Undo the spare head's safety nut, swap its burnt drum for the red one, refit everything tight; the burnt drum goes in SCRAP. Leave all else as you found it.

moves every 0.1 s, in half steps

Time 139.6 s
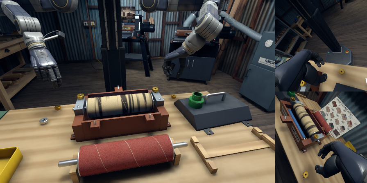C529 R416564381500600500562500421028t515525624i524569625m506568625r490540567l479539560e338491446 L541564404500600500573500431029t515475624i524432626m506431626r490460566l479461559e589492450

R536478484500556500500 L471478474500554500500e472488418
R553478476500570500500 L459478462500570500500e457486394
R563480469498574501500 L451482454500574500500e446488390
R567486468498570501500 L449488451500570500500e439490398
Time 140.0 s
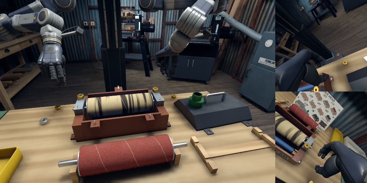C529 R428559375500600499516499401028t515525624i524569625m506568625r490540567l479539560e346516430 L532559395500600500530500404029t515475624i524432626m506431626r490460566l479461559e581489429

R568488471500566500500 L448490449500566500500e431492406
R570490475500564500500 L445490450500564500500e423492412
R565498479501558502500 L450496457499560498500
R549512487501548502500e601526432 L464510468497552499500e433478445
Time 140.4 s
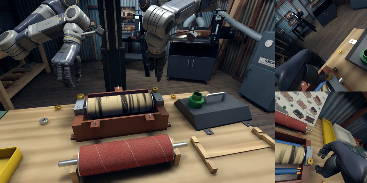C529 R442558369500600500471500404028t515525624i524569625m506568625r490540567l479539560e373530402 L521558384500600501482501402029t515475624i524432626m506431626r490460566l479461559e565488410

R529524496501536502500 L478522481498540501500e450482463
R513528501498526501500 L488526492500528500500
R505526502498516501500 L495526498500518500500
R501514502500508500500 L498514501
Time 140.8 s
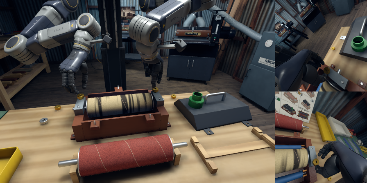C529 R445564369500600499454499411028t515525624i524569625m506568625r490540567l479539560e383534399 L518564382500600501464501407029t515475624i524432626m506431626r490460566l479461559e557487405

hold
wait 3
L502498504
hold
hold
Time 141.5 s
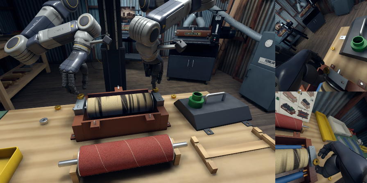C529 R445564369500600500454500411028t515525624i524569625m506568625r490540567l479539560e383535399 L519564382500600501464500407029t515475624i524432626m506431626r490460566l479461559e557487405

R501512502e496498500 L501512502
R499524503e494502505 L500524500
R499518503 L498520501e501530502
L499506503498502501500e508546507
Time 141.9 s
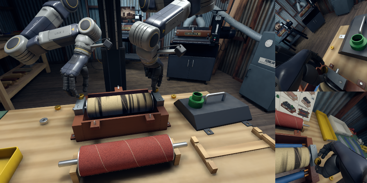C529 R445567369500600500454500411028t515525624i524569625m506568625r490540567l479539560e382535400 L518568382500600501464501407029t515475624i524432626m506431626r490460566l479461559e557491405

Le509548509
Rt500501500 Lt500499500i500501500m500501500e508550512
R499508503t500505500i500496500m500496500 L499508503t500495500i500506500m500506500
R499520503 L498520501
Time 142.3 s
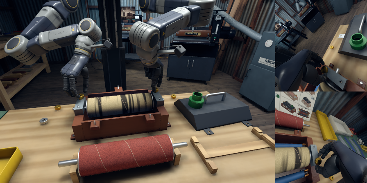C529 R445568369500600500454500411026t515526624i524568625m506567625r490540567l479539560e382535400 L519568382499600500463500407025t515473624i524433626m506433626r490460566l479461559e559500407

R499520503t500504500i500496500m500496500 L498520501t500495500i500506500m500506500
R501510502t500504500i500501500m500501500 Lt500500499i500502499m500502499
Rt500499500i500499500m501500500 Lt500493498i499505498m500505498r500500499
Rt500506498i499496499m500496499r500500498l500500499 Lt501487496i499507498m500507497r500500497l500500497
